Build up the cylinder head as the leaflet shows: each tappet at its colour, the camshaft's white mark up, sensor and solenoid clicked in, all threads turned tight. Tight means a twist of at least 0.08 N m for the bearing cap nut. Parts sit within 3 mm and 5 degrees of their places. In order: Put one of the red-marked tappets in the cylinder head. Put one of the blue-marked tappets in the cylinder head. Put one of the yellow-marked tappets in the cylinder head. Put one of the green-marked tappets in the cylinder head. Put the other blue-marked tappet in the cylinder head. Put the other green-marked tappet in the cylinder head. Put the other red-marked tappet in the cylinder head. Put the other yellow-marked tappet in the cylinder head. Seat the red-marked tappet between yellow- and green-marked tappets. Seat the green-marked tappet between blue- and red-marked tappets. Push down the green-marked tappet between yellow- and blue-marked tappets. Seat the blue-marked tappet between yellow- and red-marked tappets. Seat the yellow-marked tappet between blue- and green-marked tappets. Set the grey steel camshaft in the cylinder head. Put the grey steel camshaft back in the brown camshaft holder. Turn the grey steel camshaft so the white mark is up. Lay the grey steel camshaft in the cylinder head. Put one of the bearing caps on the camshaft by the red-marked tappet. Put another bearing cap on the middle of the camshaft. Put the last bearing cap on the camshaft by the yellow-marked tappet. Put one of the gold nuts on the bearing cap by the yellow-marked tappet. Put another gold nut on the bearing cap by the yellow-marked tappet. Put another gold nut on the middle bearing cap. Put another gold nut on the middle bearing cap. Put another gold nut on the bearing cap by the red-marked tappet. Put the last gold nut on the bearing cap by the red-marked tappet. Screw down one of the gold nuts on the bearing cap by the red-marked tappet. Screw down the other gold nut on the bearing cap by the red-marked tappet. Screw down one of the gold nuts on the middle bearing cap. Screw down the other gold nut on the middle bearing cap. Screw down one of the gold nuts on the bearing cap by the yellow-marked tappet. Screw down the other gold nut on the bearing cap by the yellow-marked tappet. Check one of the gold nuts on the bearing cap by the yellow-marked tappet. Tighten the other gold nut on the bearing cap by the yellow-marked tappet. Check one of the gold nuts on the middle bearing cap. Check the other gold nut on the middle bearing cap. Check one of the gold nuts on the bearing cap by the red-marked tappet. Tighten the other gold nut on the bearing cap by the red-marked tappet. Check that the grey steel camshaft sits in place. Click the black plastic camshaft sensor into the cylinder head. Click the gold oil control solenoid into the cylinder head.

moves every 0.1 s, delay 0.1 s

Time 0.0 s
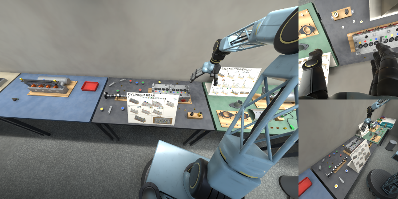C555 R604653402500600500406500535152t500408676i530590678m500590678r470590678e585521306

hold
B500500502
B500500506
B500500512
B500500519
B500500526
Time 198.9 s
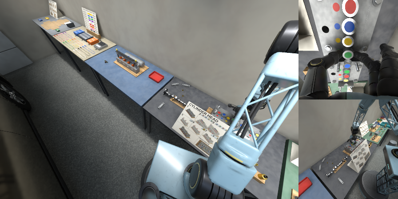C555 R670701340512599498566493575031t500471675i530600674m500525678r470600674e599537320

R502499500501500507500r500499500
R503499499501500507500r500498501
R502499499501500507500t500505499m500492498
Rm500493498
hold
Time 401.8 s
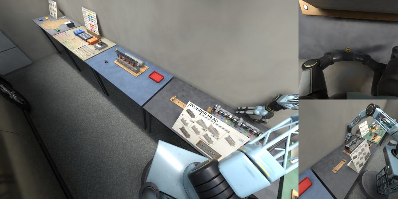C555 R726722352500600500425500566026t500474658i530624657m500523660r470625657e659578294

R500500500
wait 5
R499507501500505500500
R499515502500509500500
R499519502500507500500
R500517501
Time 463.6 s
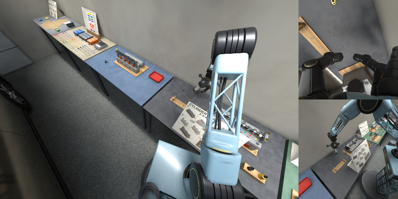C555 R616701412500600499598501522026t500474658i530625657m500524661r470625657e568552343

R467524543501514499500
R469523541501512499500
R472521536501510500500
R477518532501508500500
R481517525501505500500
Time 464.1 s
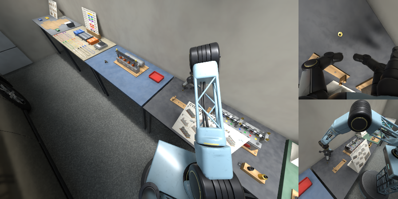C555 R599714434500600499600500497026t500474658i530625657m500524661r470625657e556572355

R486516519501503500500
R491514511
R496511505
R499507502
hold
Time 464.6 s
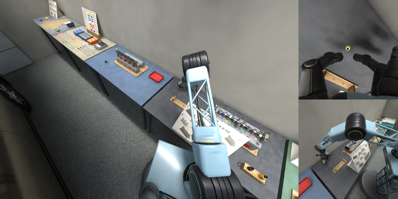C555 R592722443500600499600500492026t500474658i530625657m500524661r470625657e553583359

hold
hold
hold
hold
hold
R500503501500496500500
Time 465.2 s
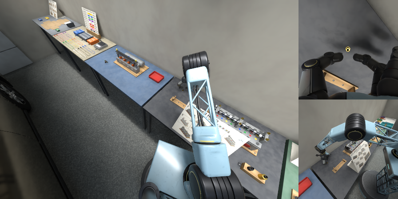C555 R592723443500600500600500492026t500474658i530625657m500524661r470625657e553583359

R500507502500492500500
R500511502500490500500
R501512502500490500500
R500513501500494500500
R500513501
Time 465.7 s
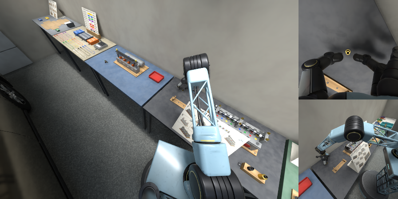C555 R592727444500600500600500507026t500474658i530625657m500524661r470625657e555586360

R500511500
R501509499
R501507499
R500505500
hold
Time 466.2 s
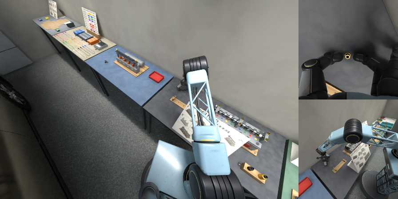C555 R592733444500600500600500507026t500474658i530625657m500524660r470625657e556590362

hold
Rt500502500m500498500
Rt500505500m500495500
hold
Rt500504500m500495500
Rt500503500m500495500
Rt500503500m500495500
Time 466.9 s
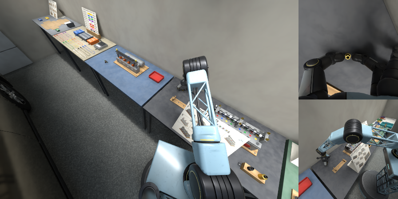C555 R592733444500600500600500507017t500478658i530625657m500519660r470625657e556591362

Rt500503500m500495500
Rt500504500m500495500
Rt500500499m500499499r500499500
Rt500501498i500497503m500496497r500497503
Rt500503497i500493506m500493495r500493506
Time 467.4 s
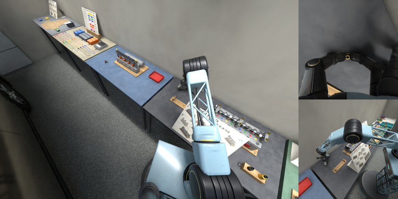C555 R592733444500600500600500507010t500481658i530625657m500514660r470624657e556591362

Rt500504498i500493506r500493506
Rt500505498i500492506m500492497r500492506
Ri500492506r500492506
Ri500492506r500492506
Ri500492506m500492496r500492506
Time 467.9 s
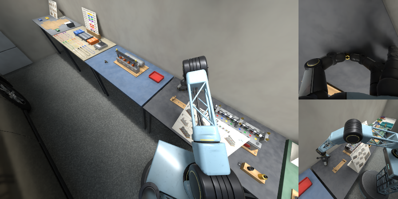C555 R592733445501600500600499507009t500481657i530617663m500513660r470617663e555591362

hold
R500501499i500492505r500492505
R500494498
R501485495500499502500i500492505r500492505
R506475488500497502500i500492505r500492505
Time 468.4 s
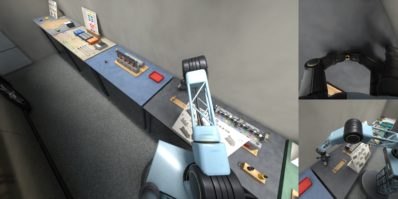C555 R592731444502600500600498507009t500481657i530610668m500513660r470610668e555589361

R512468480500496501500i500492505r500492505e505465488
R518466469500492501500i500493504r500492504e506458484
R522467459499488500500e512454480
R526470452499485500500r500496502e518453476
R528473449499483500500i500498501r500496502
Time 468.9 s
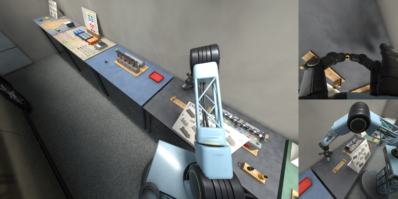C555 R600716431500600501598500519009t500481657i530599675m500513660r470598675e559569353

R528476448499481500500
R528477449499479500500
R528477448499478500500
R528476448499478500500
R528477448499478500500
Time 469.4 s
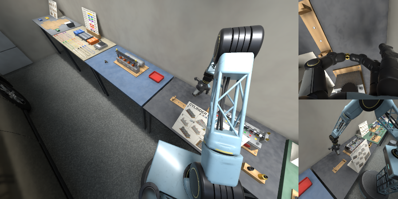C555 R614702403500600501584499554009t500481657i530598675m500513660r470595677e572546338

R528477449498479500500
R528477449498481500500
R527478450499482500500
R526482454499485500500
R523488459499488500500
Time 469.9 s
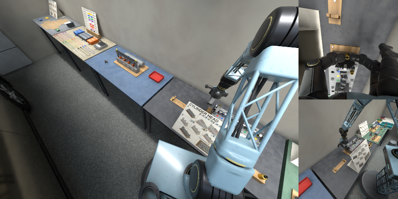C555 R629690376500600501558499582009t500481657i530598675m500513660r470595677e585529318

R518497467499492500500
R514505474499495501500
R509511484499497500500
R505512493499499500500
R500507498
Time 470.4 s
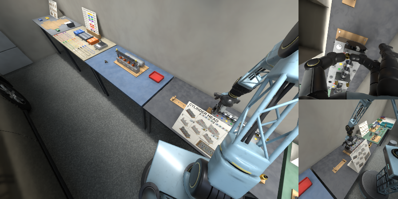C555 R638689359500600501545499589009t500481657i530598675m500513660r470595677e593525309

R500502500
hold
hold
hold
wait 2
R499501501500506500500
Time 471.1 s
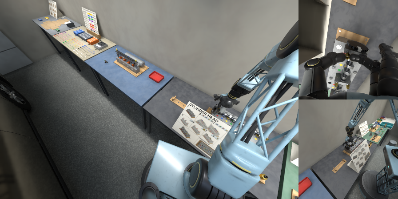C555 R639691359500600500545500589009t500481657i530598675m500513660r470595677e594526310

R499503501500513500500
R499503501500516500500
R499503501500515500500
R499503501500510500500
R500504500
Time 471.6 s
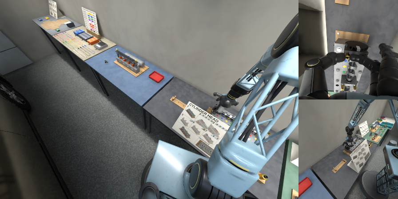C555 R638692359500600500563500578009t500481657i530598675m500513660r470595677e592527312

R500504500
R500504500
R500504500
R500503500500501500500
R500503500500508500500
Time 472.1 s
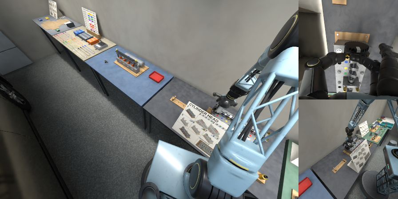C555 R638694359500600500565500576009t500481657i530598675m500513660r470595677e592529314

R500502500501516500500
R500500500500520500500
R500500500500521500500
R500500501500521500500
R500500500500521500500
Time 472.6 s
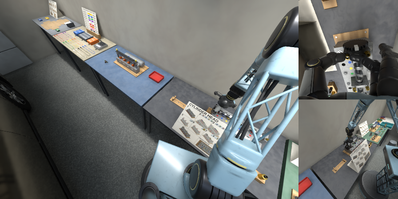C555 R638695359500600500584500555009t500481657i530598675m500513660r470595677e589529316

R500501500500520500500
R500501501500519500500
R500500501500512500500
hold
hold
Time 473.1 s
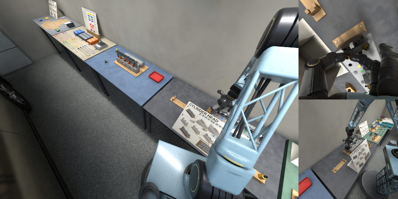C555 R639695359500600500597500524009t500481657i530598675m500513660r470595677e586530319

Rt500504499m500493497
Rt500501500m500498499
Rt500499500m500501500
hold
Rt500499500m500501500
Rt500498500m500501500
Rt500496500m500503500
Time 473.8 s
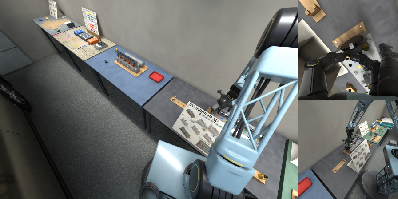C555 R639695359500600500597500524012t500480657i530598675m500515660r470595677e586530319

Rt500494500i500509495m500508500r500510495
Rt500496500i500516491r500517491
Rt500498500i500520487r500521487
Ri500516488r500518487
Rr500512491
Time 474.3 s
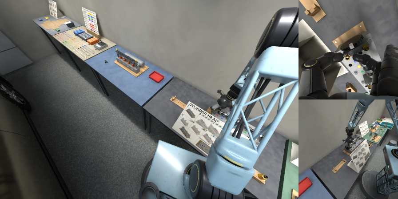C555 R639695359500600500597500524024t500475657i530616665m500522660r470613666e586530319

Ri500505496r500508493
Ri500505496
Ri500505496r500502498
Rr500503497
Rr500503497
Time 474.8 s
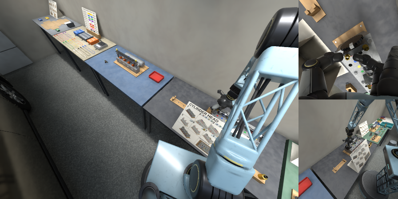C555 R639695359500600500597500524025t500475657i530623659m500523660r470621661e586530319

R500499500r500505496
R500493499r500503497
R500487499
R500482500r500505496
R500481500r500505496
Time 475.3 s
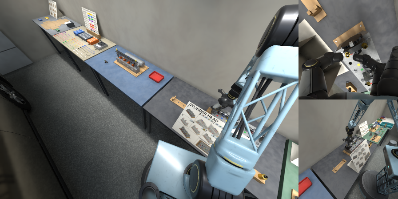C555 R639691359500600500597500524025t500475657i530624657m500523660r470619662e585529317

R499484500
R500489500r500503497
hold
R500499500
hold
